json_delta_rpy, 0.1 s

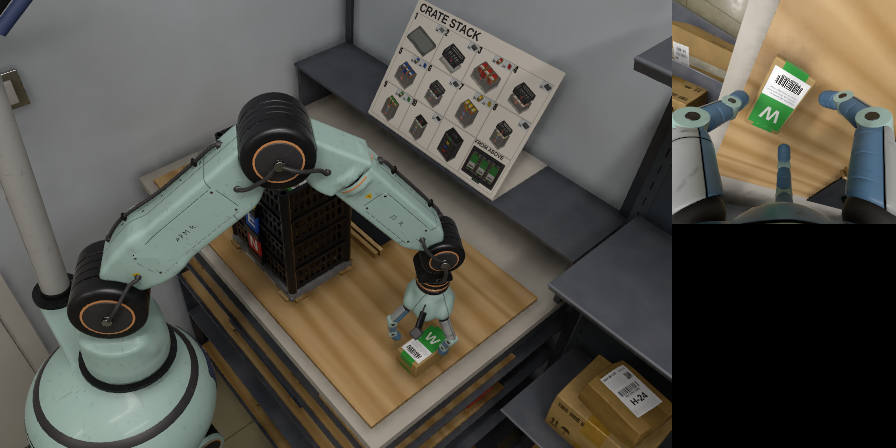R 453 -256 82, 0 1 -100, -1 100 1, 88, tips 0 -52 147, 45 26 146, -45 26 146. Base. Camera -105 -704 1091, 43 55 -71, 79 -61 0

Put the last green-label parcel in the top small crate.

{"arm": {"position": {"x": -0.9, "y": 0.4, "z": -4.2}}}
